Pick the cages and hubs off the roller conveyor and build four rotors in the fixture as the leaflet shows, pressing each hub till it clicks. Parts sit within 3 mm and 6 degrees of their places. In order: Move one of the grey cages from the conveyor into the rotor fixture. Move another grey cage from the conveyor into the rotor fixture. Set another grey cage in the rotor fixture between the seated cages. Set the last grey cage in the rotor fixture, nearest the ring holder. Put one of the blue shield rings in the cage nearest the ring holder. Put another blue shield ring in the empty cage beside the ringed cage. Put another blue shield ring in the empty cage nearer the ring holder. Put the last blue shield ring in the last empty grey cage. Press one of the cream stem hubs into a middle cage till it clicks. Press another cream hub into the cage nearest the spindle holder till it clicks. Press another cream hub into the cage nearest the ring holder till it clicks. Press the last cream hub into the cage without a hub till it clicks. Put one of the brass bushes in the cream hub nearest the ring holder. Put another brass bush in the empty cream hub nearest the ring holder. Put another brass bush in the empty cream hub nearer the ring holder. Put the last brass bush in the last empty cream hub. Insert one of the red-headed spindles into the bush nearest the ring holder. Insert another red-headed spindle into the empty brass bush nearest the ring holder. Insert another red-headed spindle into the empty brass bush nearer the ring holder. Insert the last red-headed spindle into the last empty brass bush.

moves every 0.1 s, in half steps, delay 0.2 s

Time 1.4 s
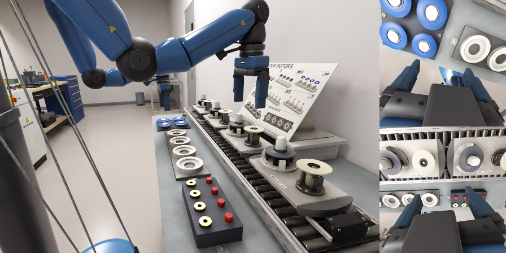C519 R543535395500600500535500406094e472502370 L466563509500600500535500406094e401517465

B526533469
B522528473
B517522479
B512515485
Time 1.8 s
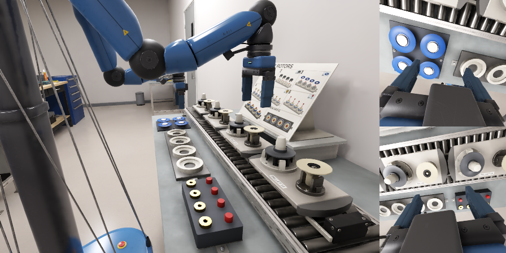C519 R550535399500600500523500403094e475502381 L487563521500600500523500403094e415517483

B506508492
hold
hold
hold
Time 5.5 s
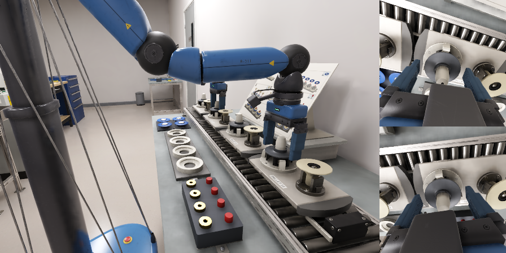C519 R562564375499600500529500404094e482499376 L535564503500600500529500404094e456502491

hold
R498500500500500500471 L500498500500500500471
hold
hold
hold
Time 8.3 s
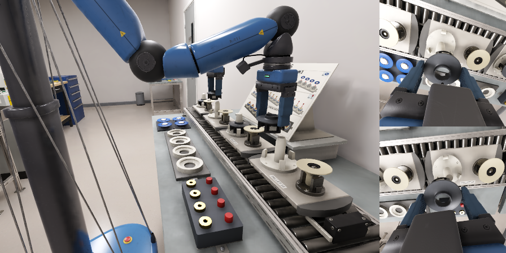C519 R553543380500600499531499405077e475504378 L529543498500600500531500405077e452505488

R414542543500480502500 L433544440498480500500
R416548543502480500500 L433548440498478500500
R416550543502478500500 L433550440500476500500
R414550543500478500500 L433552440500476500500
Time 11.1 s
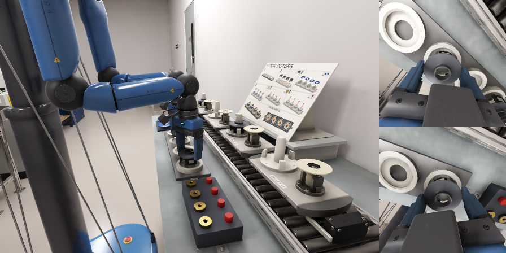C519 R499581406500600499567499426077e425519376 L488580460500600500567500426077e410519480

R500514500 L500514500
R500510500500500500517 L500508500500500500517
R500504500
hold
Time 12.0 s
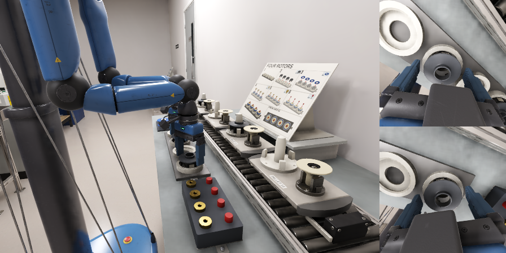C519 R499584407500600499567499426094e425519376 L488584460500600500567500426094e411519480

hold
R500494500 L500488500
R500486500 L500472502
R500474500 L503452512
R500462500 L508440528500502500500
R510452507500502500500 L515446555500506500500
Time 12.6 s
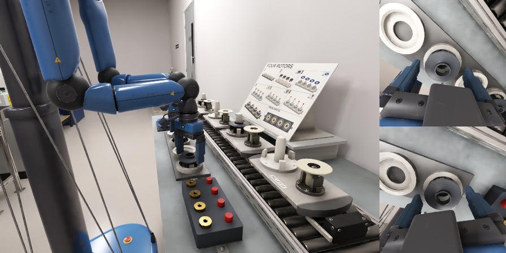C519 R499582407500600499567499426094e425519376 L488580461500600500567500426094e410519480

R521446515500506500500 L522456581500508500500
R533448522500510500500 L529466595500510500500
R542452528500512500500 L531472598502512502500
R548456531500514500500 L529474599502512502500
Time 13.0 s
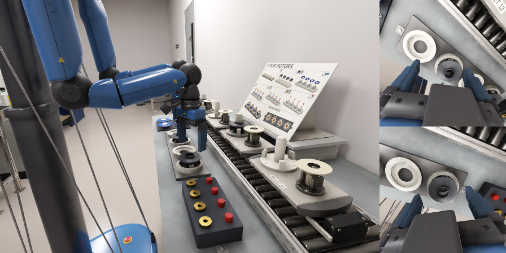C519 R502571409501600500564499424094e427519377 L491568475500600499563499423094e412519481

R550458531500514502500 L529472599502512500500
R550460531500514502500 L529472599502512500500
R548460533500516500500 L529472597500514500500
R550462533500516500500 L529472599500514500500
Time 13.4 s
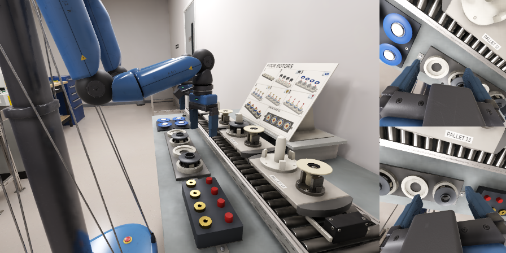C519 R511563415500600500557500418094e439518383 L497563494500600499557500418094e419518484

R552464533500516500500 L529474599502514500500
R552468535500516500500 L529474599502514500500
R554472537502516498500 L529472599502514500500
R556480537502514498500 L529472597502514500500
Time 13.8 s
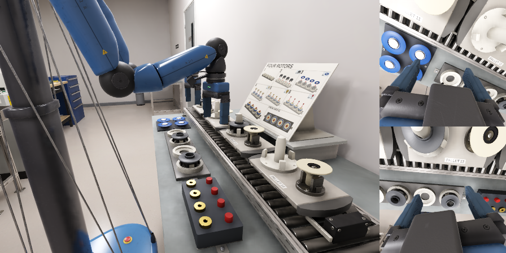C519 R522554422500600499547500411094e452514389 L503557516500600499548499412094e430515491

R558486537500512500500 L529476597502512500500
R554492535500512500500 L533480598502510500500
R550496533500510500500 L535484598500510500500
R544500528500508500500 L535490592500510500500
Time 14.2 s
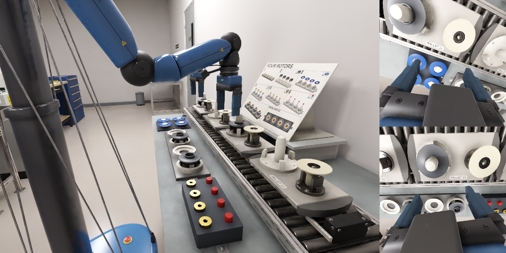C519 R535550431500600500536500407094e465507396 L510552538500600500538500408094e441509502

R537502524502506498500 L535496584502508500500
R527506519 L530500570502506498500
R519506513 L523504553502504498500
R510506507500500500500 L514508531
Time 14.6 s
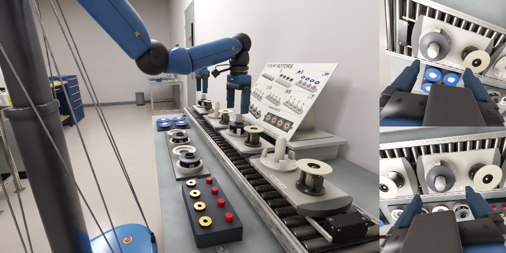C519 R546550438500600500530500405094e474500401 L519550561499600499531500405094e452498515

R506504502 L507508514
R502504500 L502506506
hold
hold
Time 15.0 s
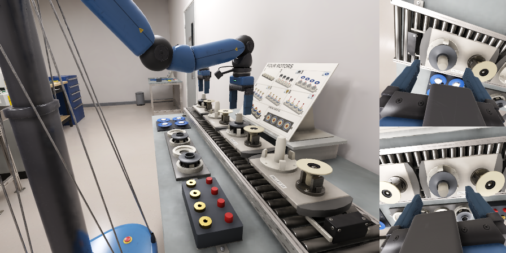C519 R548551440500600500530500405094e477497403 L521551568500600500529500404094e457491520

hold
hold
hold
R498498498
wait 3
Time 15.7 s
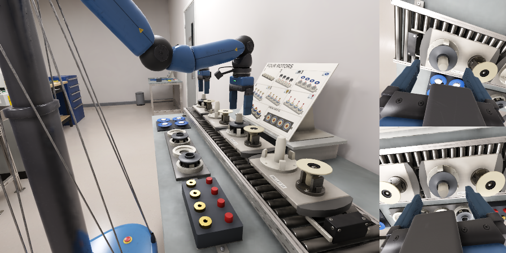C519 R548551440500600500530500405094e477498403 L521552568500600500529500404094e457491521

R500506500 L500504500
R500514500 L500512500
R500524500 L502526498
R500534500 L502536498
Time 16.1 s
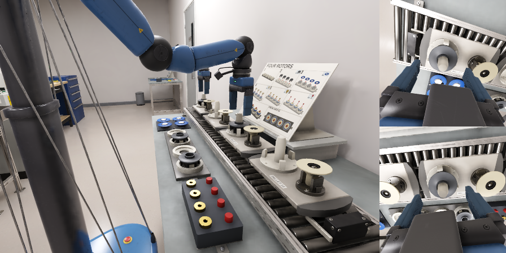C519 R548553439500600500530500405094e477498403 L521552568500600500529500404094e457491521

R500540500 L500538500
R500538500 L500536500
R500530500 L500530500
R498524498 L500522500
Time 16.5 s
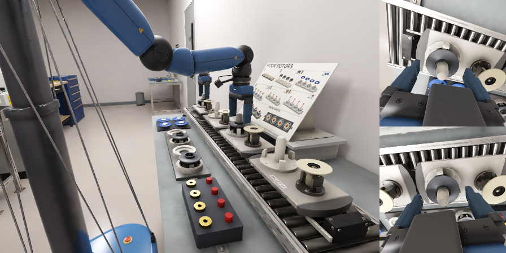C519 R548560439500600500530500405094e477498403 L522560567500600500529500404094e457490521

R500516498 L498514500
R500508500 L498508500
R500502500 L500504500
L500500500
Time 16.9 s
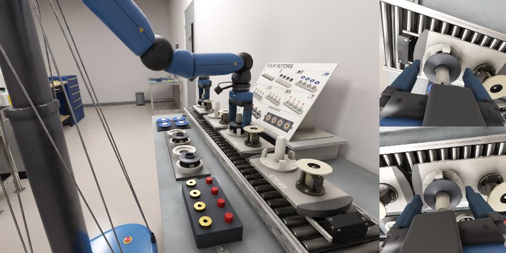C519 R548565439500600500530500405094e477497403 L522565567500600500530500404094e458489522

hold
R500498500500500500471 L500500500500500500471
hold
hold
hold
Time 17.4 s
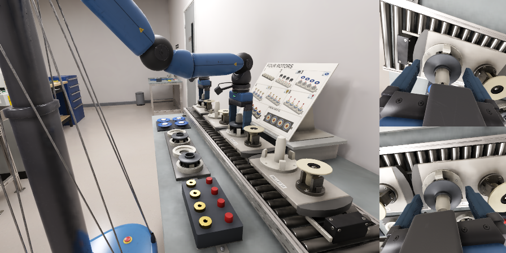C519 R548566439500600500530500405094e477497403 L522566567500600500530500404094e458489522

hold
hold
hold
hold
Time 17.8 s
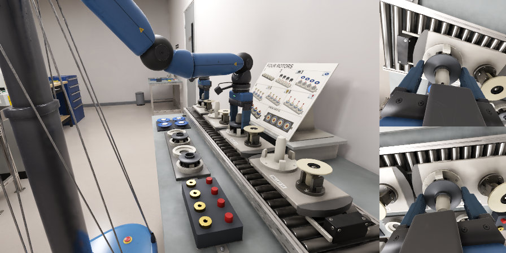C519 R548565439500600500530500405077e478497403 L522566568500600500530500404077e459489522

R498492500 L498486498
R498480500 L498470498
R500462500 L500450500
R500448500 L500432500
R498440498 L498428500
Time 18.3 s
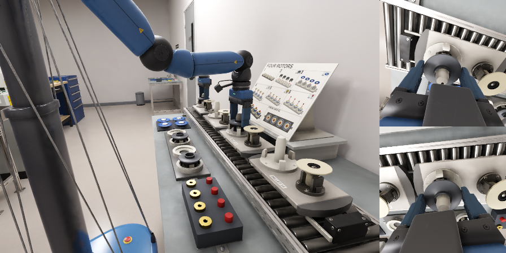C519 R548562439500600500530500405077e477498403 L522561567500600500530500404077e458490521

R498438498 L498436496
R498446500 L491452484
R492458500 L482468467
R474470497 L471482442500496500500
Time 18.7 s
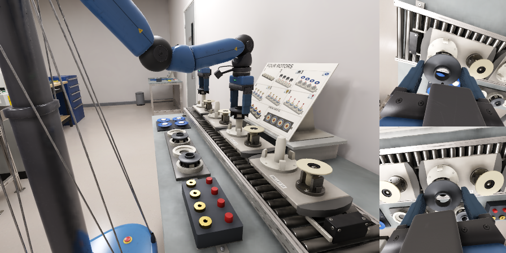C519 R548549439500600500530500405077e477498403 L521546567500600500530500404077e456491520

R456478494 L462492422500492500500
R442488493500496500500 L457502416498490502500
R433496492500490500500 L457508416498490502500
R436506494500488500500 L457520416498488500500
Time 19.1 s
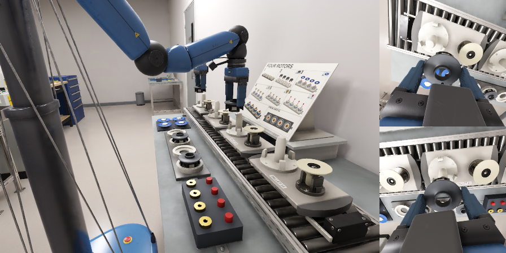C519 R541543439500600500530500405077e473501402 L515543553500600501533500406077e450501512

R440514495500488502500 L457532414500484500500
R438528495500486502500 L457538414500484500500
R432540494500482500500 L457540416498484500500
R429548492498480500500 L457540414498482500500
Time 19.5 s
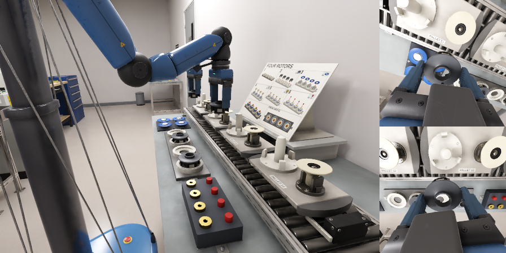C519 R527545437500600500539500408077e462508398 L505548534500600501543500410077e438510500

R429550492500480500500 L457540414500482500500
R430550494500478500500 L455540416500484500500
R434552494500480500500 L455540416498484500500
R436554494500482502500 L457540416498484500500
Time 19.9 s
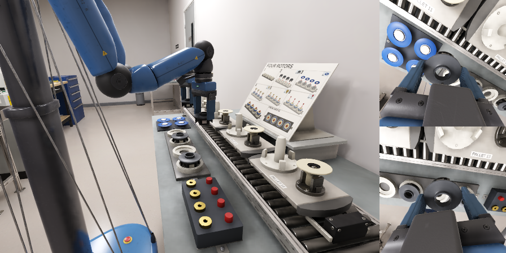C519 R513555436500600500551500414077e448514392 L497556517500600501554500416077e424516490

R442556493500484502500 L459542418498486500500
R454556495500486500500 L464546426498490500500
R464552498500490500500 L468550436498492500500
R478544499 L478550455500494500500
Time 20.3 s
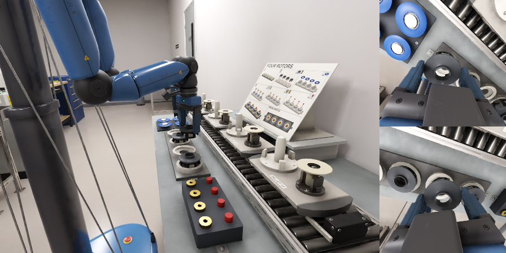C519 R498569434500600500564500423077e436518385 L487567496500600500564500423077e410519483

R488536499 L487546475
R494524500 L493534488
R498514500 L500522496
R500506500 L500510500
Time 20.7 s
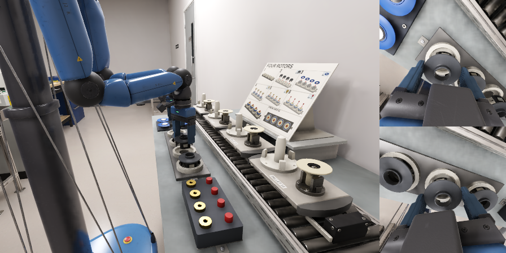C519 R493578433500600500566500425077e432518382 L482578487500600500567500426077e403519482

hold
hold
R500506498 L498506500
R500514498 L498512500
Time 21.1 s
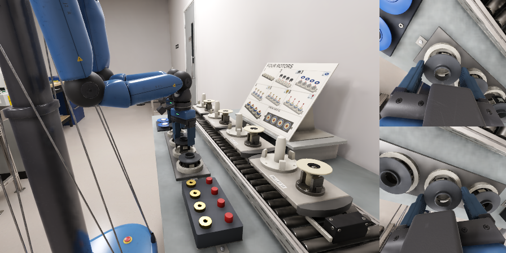C519 R493579434500600500566500425077e432519382 L482580487500600500567500425077e402519482

R498518498 L498516500
R500518500 L500518500
R500514500 L500514500
R500508500500498500517 L500508500500498500517
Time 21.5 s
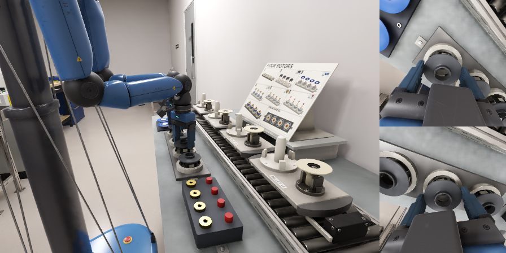C519 R493583433500600500566500425077e432519382 L482583487500600500567500425077e402519482

hold
hold
hold
hold
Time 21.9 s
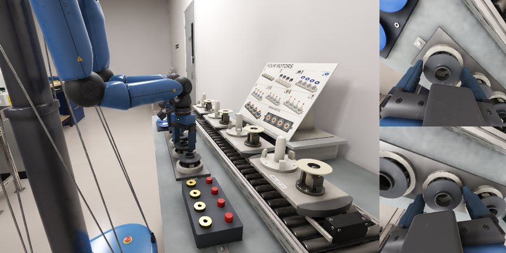C519 R493584433500600500567500426084e432518382 L482584487500600500567500426082e403519482

hold
R498486500 L500496500
R500470498500500500490 L500490500
R507452490 L498482500
R519440477 L498474500
